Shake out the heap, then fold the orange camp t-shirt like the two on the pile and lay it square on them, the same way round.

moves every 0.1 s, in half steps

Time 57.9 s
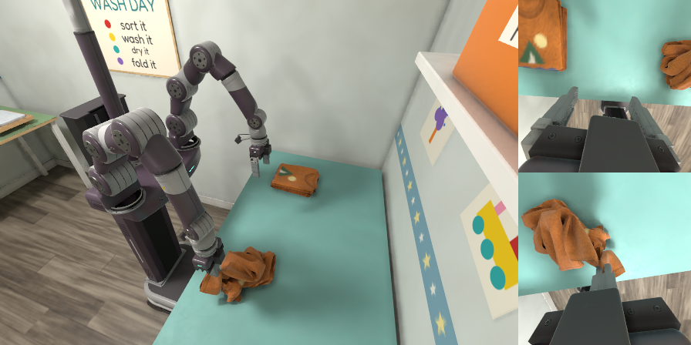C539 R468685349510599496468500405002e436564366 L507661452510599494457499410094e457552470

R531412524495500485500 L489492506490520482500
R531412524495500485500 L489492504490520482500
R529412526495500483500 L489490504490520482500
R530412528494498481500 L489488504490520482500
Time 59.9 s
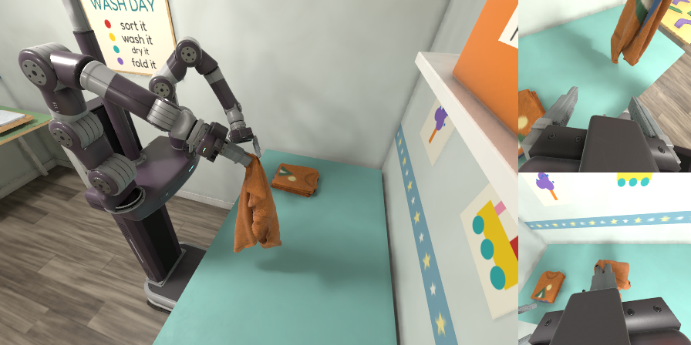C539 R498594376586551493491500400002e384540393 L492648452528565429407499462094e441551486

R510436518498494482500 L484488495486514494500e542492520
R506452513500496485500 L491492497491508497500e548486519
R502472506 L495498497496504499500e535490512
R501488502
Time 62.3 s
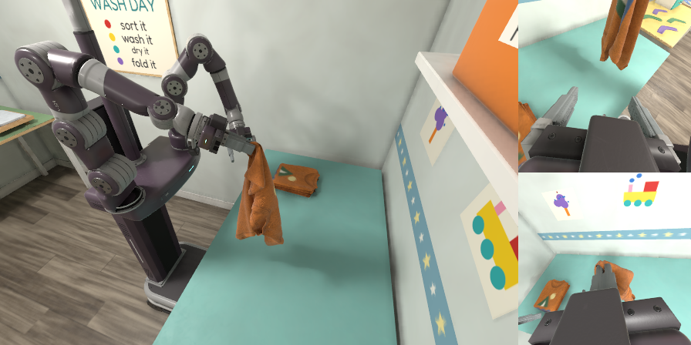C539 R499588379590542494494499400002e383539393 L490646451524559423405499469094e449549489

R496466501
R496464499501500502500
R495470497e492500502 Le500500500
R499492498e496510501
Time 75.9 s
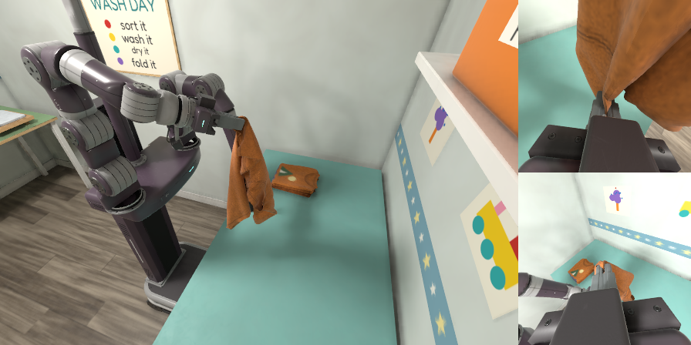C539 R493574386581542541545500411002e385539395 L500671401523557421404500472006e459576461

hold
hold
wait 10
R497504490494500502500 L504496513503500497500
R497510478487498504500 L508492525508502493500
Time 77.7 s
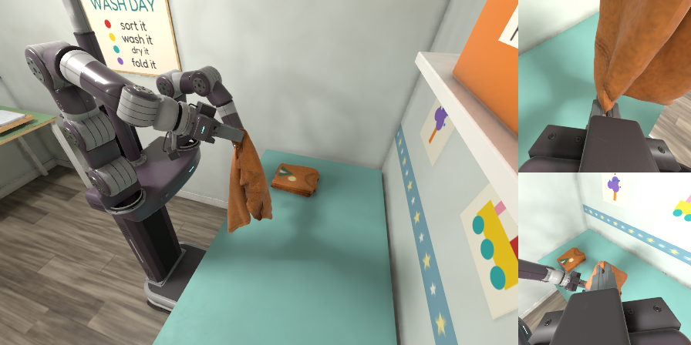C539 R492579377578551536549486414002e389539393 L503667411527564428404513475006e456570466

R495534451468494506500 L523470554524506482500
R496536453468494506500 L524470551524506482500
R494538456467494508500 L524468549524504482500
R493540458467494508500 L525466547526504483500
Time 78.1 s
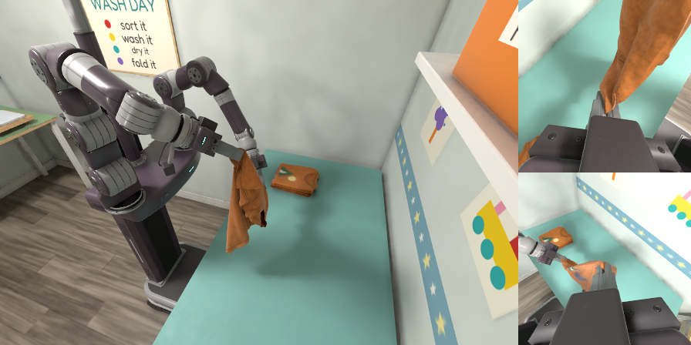C539 R492587367573562527554470422002e393539390 L508661421533572439406528483006e451564471

R493540458466494506500 L526462544526504481500
R494542462468494506500 L525460540524506482500
R495544464468494506500 L525456538524506482500
R497546465466494506500 L525454538524506484500
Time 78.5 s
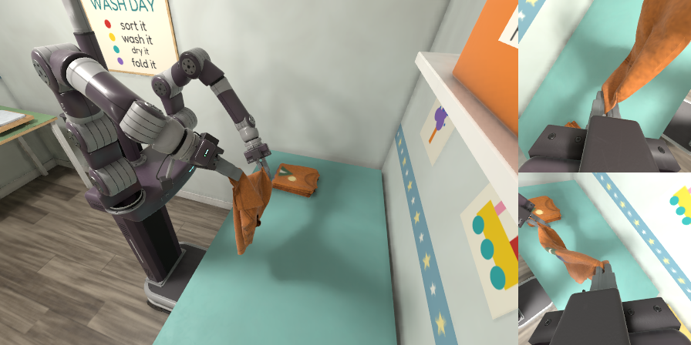C539 R491595360570570517559457432002e395539388 L513654429539576448409541491006e447557473

R499548469466494506500 L522452535524504484500
R497552471466494506500 L521450533526504481500
R499552475468494506500 L522448529526506481500
R500552479468494506500 L520446525524506482500
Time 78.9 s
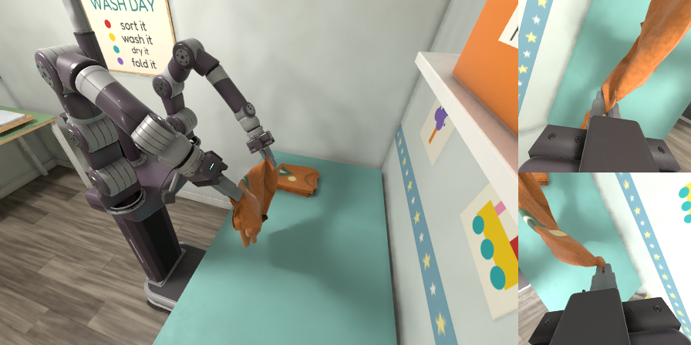C539 R491607352565576502566444449002e398539387 L519643437548579462416553504006e443550474

R503552482468494506500 L519446521524504482500
R503554484468494506500 L516446518524504484500
R503544489472494505500 L512454513521504487500
R502534493478496505500 L509466508515504489500
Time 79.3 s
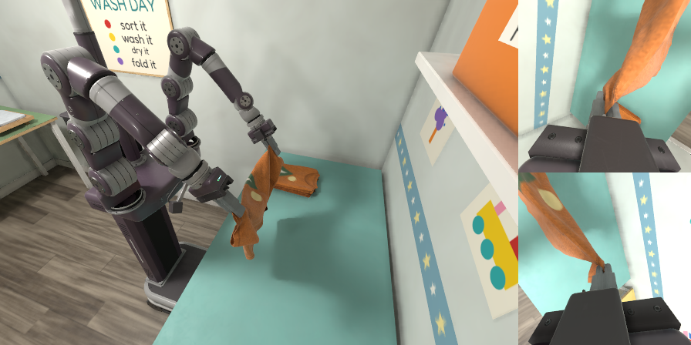C539 R492618349562577488570438465002e402540385 L522632440556579473422561516006e440542474

R501530496482496503500 L508468506512504490500
R499528496484498503500 L506468506512502490500
R499526496486498502500 L504470507512502492500
R499514498490498501500 L504480505508500493500
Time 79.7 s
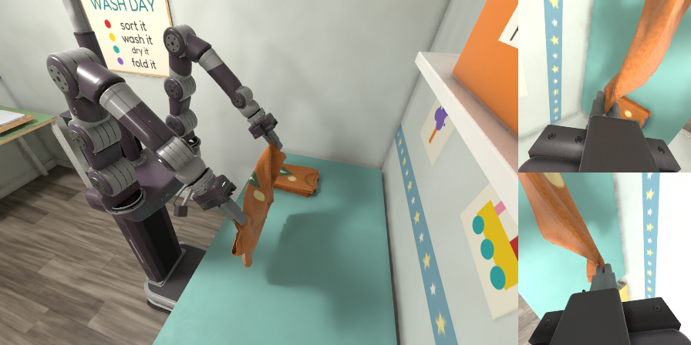C539 R492624348561577480572436474002e405541385 L524626441560577478427564523006e437540475

R500504500
hold
R498498501
hold
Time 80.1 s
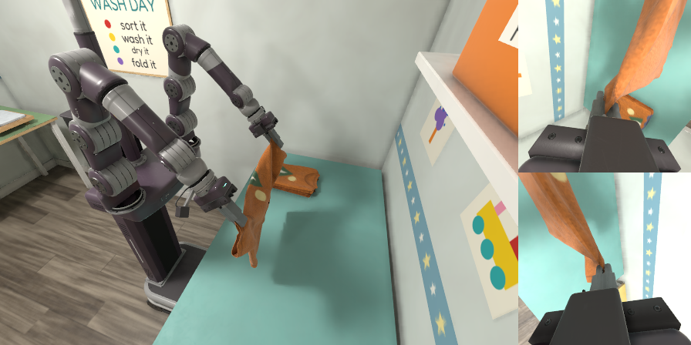C539 R493625348561577479573436476002e406541384 L524625442561576479428565524006e437540475

hold
hold
hold
hold
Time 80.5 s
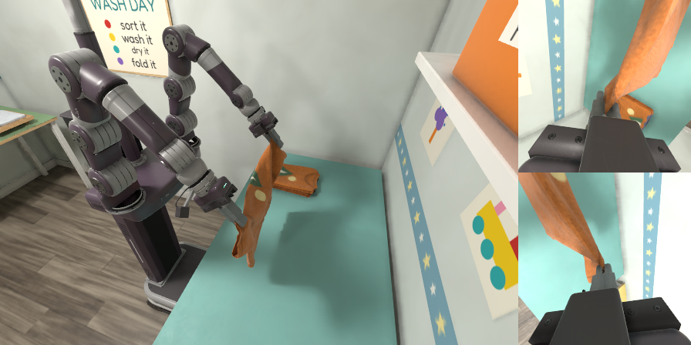C539 R493625348561577479573436476002e406541384 L524625442561576479428565524006e437540475

hold
hold
hold
hold
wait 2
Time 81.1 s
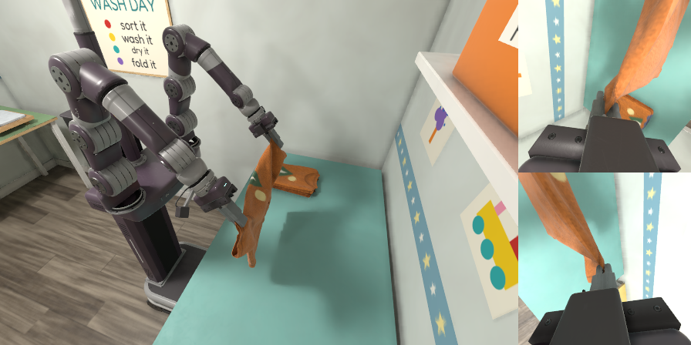C539 R493625348561577479573436476002e406541384 L524625442561576479428565524006e437540475

B505496500
B516487501
B527478502
B534473503
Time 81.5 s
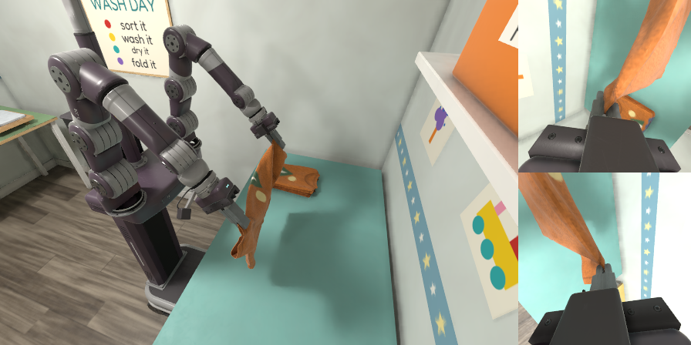C539 R496624343561576479572435476002e410541378 L527625437562576479428565523006e440540469

B532474503
B524480502
hold
hold
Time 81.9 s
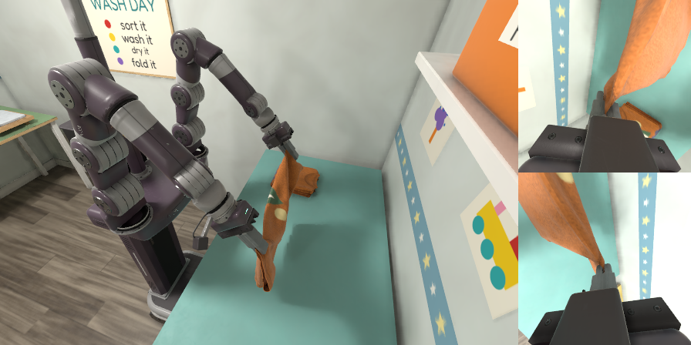C539 R506626329561577480573436476002e417541367 L536626423561577480427564524006e447540458

hold
hold
hold
hold
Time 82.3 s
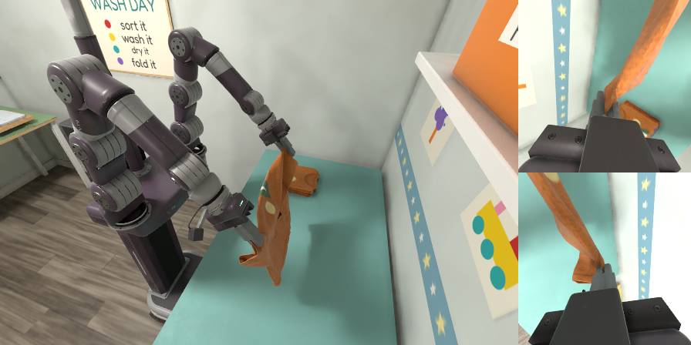C539 R504625332561577480573436476002e417541368 L534625427561576480427565523006e447540458

hold
hold
hold
hold
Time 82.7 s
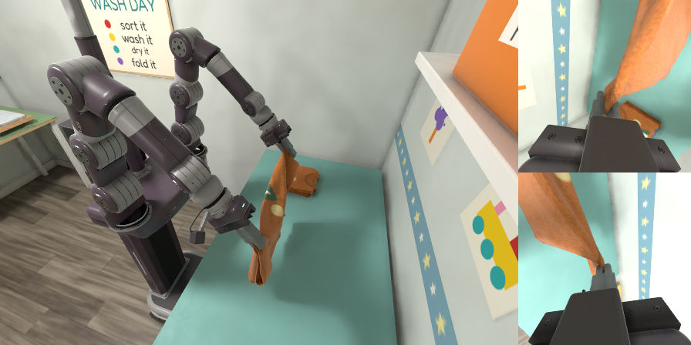C539 R504625332561577480573436476002e417541368 L535625426561576480427565523006e447540458

hold
hold
hold
hold
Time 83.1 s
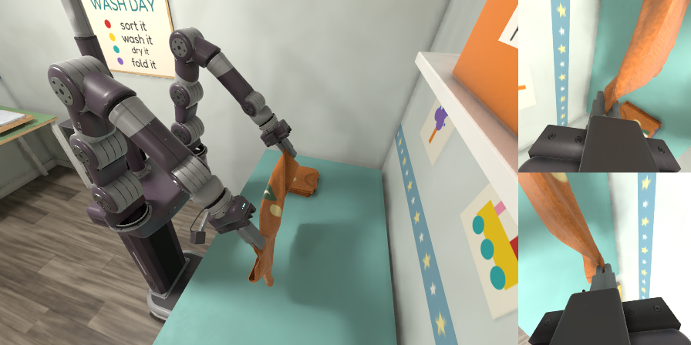C539 R504625331561577480573436476002e417541368 L535625426561576480427565523006e447540458

hold
hold
hold
hold
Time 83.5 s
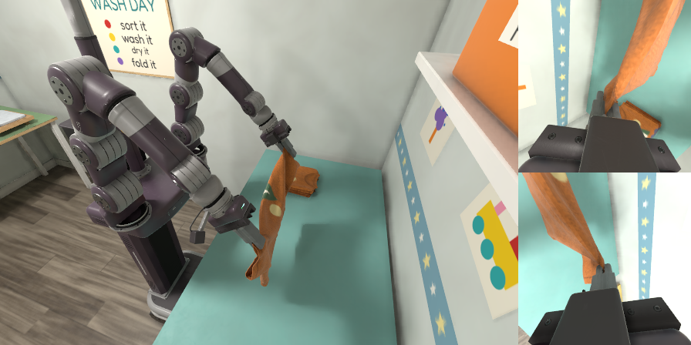C539 R504625332561577480573436476002e417541368 L535625426561576480427565523006e447540458

hold
hold
hold
hold
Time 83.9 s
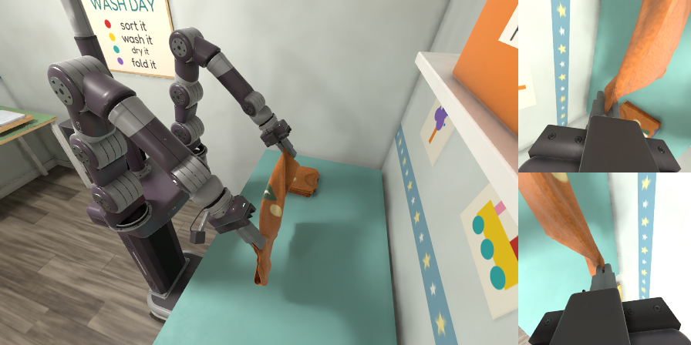C539 R504625332561577480573436476002e417541368 L535625426561576480427565523006e447540458

hold
hold
hold
hold
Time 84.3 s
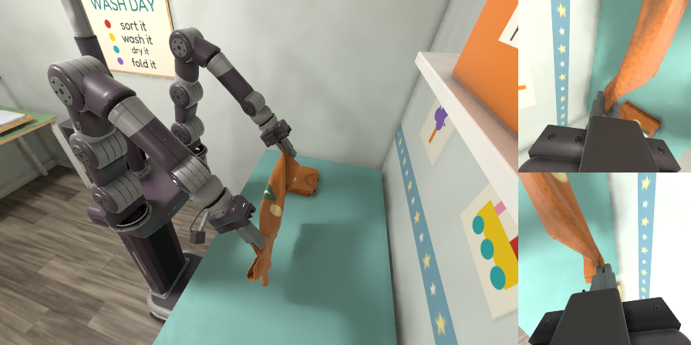C539 R504625332561577480573436476002e417541368 L535625426561576480427565523006e447540458

hold
hold
hold
hold
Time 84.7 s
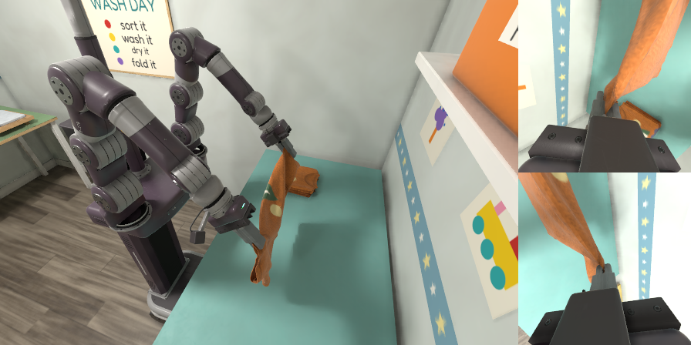C539 R504625332561577480573436476002e417541368 L535625426561576480427565523006e447540458

hold
hold
hold
hold
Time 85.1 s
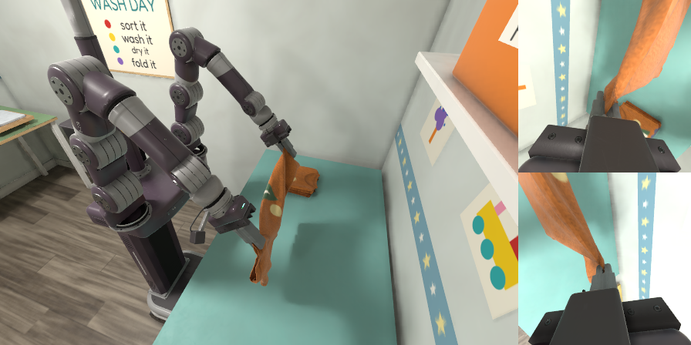C539 R504625332561577480573436476002e417541368 L535625426561576480427565523006e447540458

hold
hold
hold
hold
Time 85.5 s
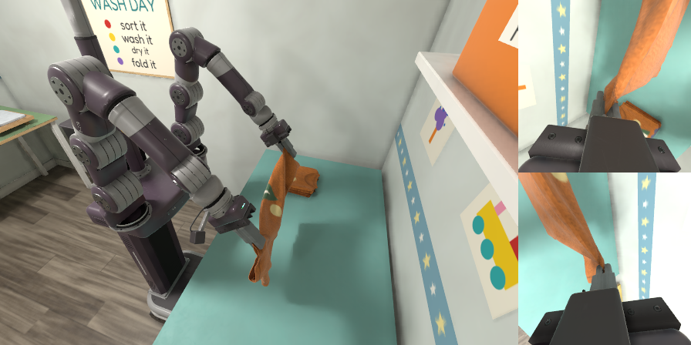C539 R504625332561577480573436476002e417541368 L535625426561576480427565523006e447540458

hold
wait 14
R513498496 L514498498
R531500491499500502500 L534500496501500502500
R552502484499502502500 L556502491
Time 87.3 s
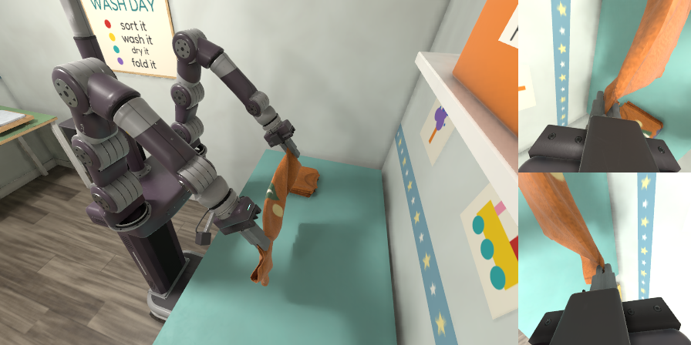C539 R508625330560577480574437476002e420541366 L539625425561577480427564524006e450541457

R566504482497502503500 L572502489501500502500
R571504480497502503500 L578502489501500502500
R569502481497502503500 L575502492501502502500
R556500485 L559502495
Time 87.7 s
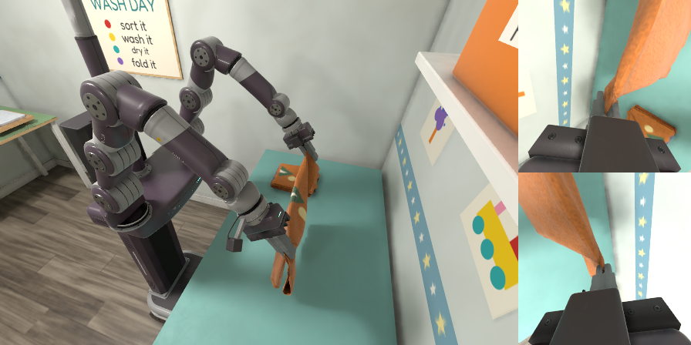C539 R523627326557579478575439476002e432546362 L555627423558579480425562525006e463546454

R539498490498500501500 L541500496500500500500
R520498496 L520496498
L506496500
hold
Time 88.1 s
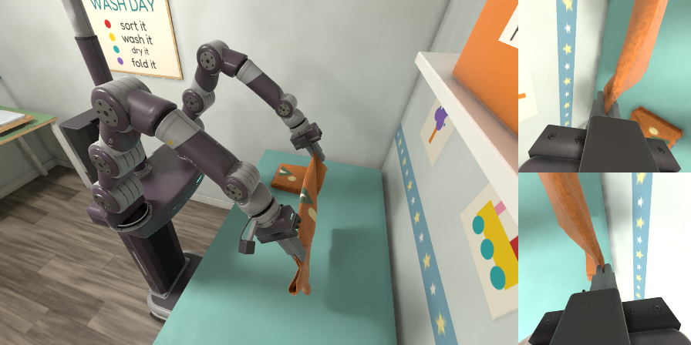C539 R528627325557579477575439477002e437548361 L560627422558579480425562525006e467548453

hold
hold
L498498501
R498494501 L498494501
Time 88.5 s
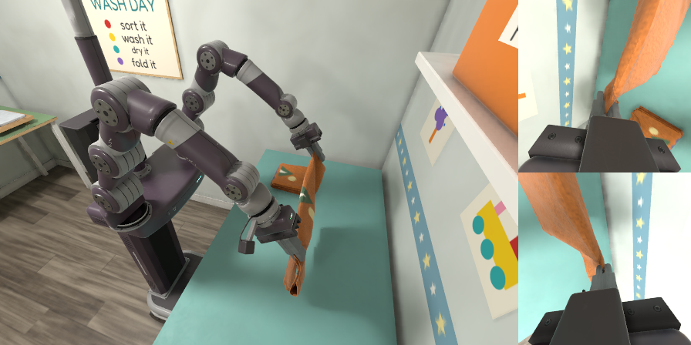C539 R528627325557579477575439477002e437548361 L560627422558579480425562525006e468548453

R496460501 L496462501502500499500
R494426502 L496428501
R494484502 L494484502
R498576501 L494578502
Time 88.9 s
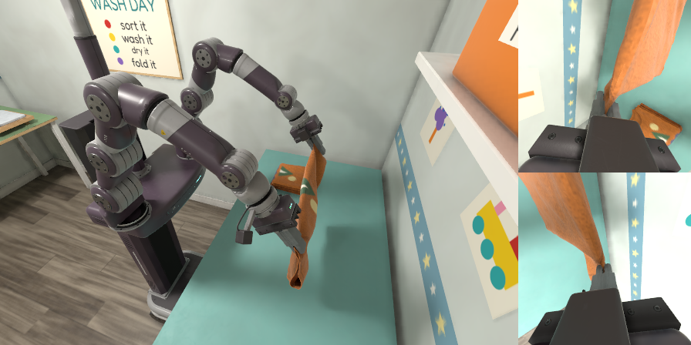C539 R527622325557579477575439477002e434547362 L559622422559579481425562525006e465547453

R502546499 L502546499
R502442499 L504440499
R494456502 L494454502
R489560503 L487560506
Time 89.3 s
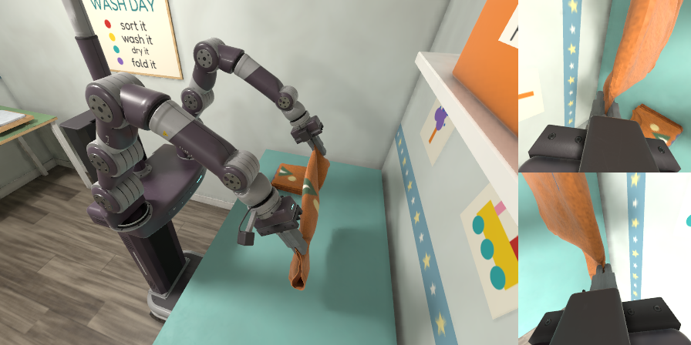C539 R528620325557579477575439477002e434547362 L560620422559579481425562525006e465547453

hold
R506512498 L504514499
R500474500 L500474500501500502500
R490480503
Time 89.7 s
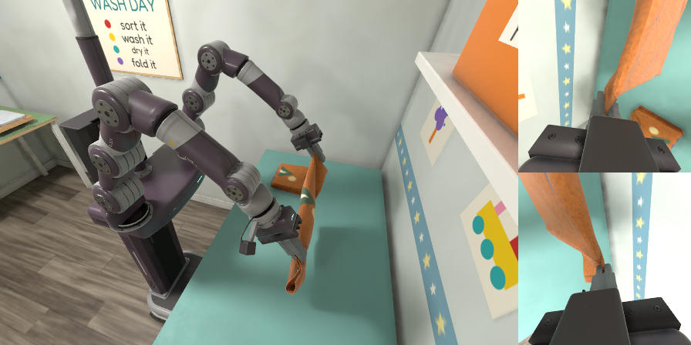C539 R528627325557579477575439477002e437548361 L560627422558579481425561525006e468548452

R490492503
hold
hold
L500498500
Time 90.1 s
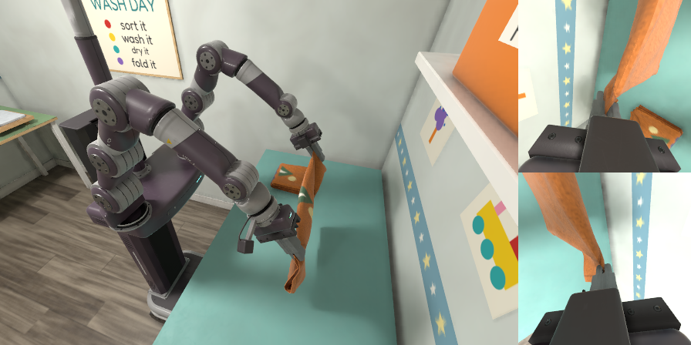C539 R527626325557579477575439477002e436548361 L560627422558579481425561525006e468548452

hold
hold
L496498501
hold
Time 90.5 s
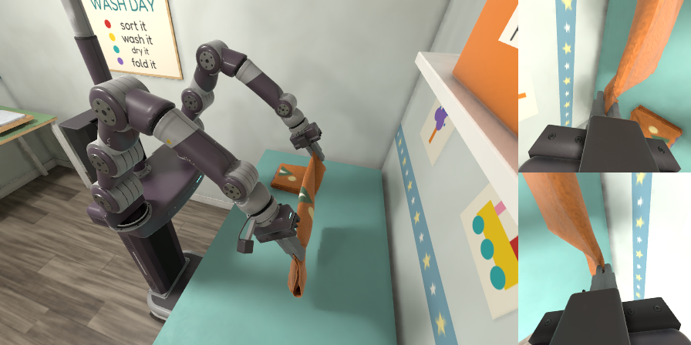C539 R527626325557579477575439477002e436548361 L559626422558579481425561525006e467548453

hold
hold
hold
hold
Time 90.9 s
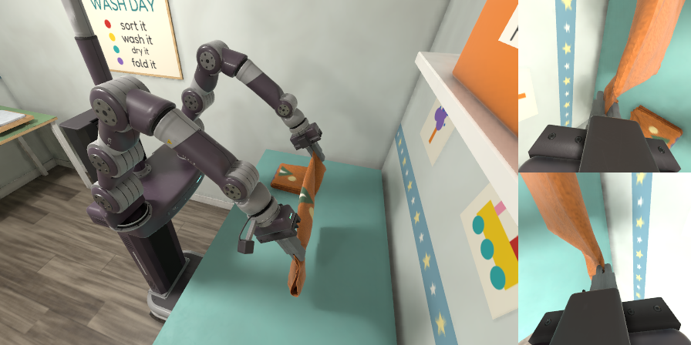C539 R527626325557579477575439477002e436548361 L560626422558579481425561525006e467548452

hold
hold
hold
hold
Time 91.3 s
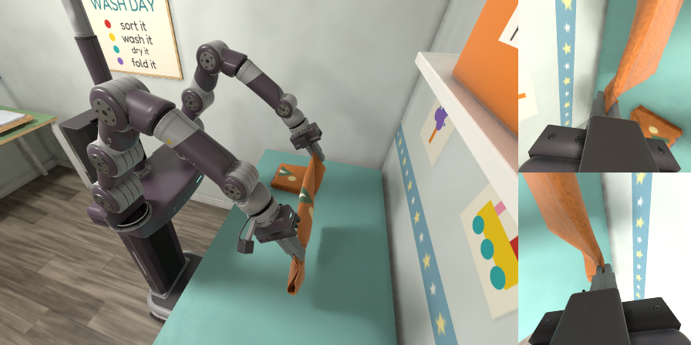C539 R527626325557579477575439477002e436548361 L560626422558579481425561525006e467548452

hold
hold
R521502494 L521502494
R548508485501500498500 L546508486499500498500
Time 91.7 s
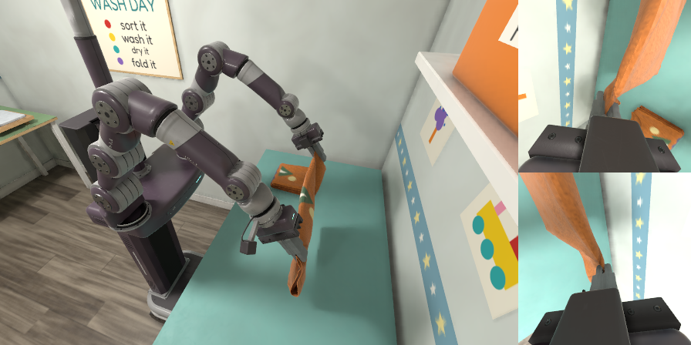C539 R530627324557579477575439476002e438549361 L562627421558579481425561525006e469549452

R572518476 L570518477
R581526471499500496500 L580526474499500496500
R576532475 L576534475
R563536479498500494500 L564538478498500494500
